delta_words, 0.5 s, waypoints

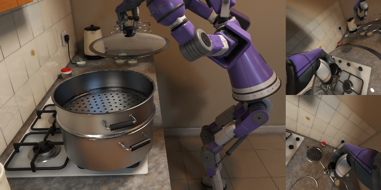R -71 253 1406, 0 100 0, -94 0 35, 22, tips 15 28 124, 24 65 125, 6 64 125, -10 43 55. L -62 233 1011, 0 100 0, 81 0 -58, 25, tips 15 -24 125, 25 -67 125, 6 -62 126, -10 -43 56. Base. Camera 621, -1 46 89, 100 3 0

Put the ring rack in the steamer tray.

R right 1 up 1 close 15t501516495i499492498m500491496r500499500 L right 1 up 3 tipaway 0 close 15t501487497i499506499m500506497r500500500 B518518549
